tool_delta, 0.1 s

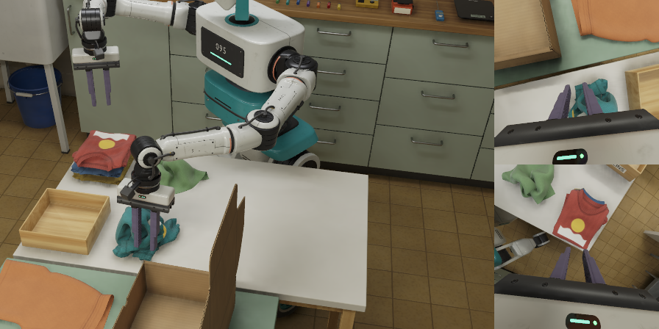R -402 1002 1670, 0 100 0, -98 0 -19, 31. L -213 1115 1179, -5 99 -11, -97 -2 24, 30. Base. Camera 1184, 2 59 81, 100 -3 0

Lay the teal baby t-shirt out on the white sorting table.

R500500500 L495503519502499488500
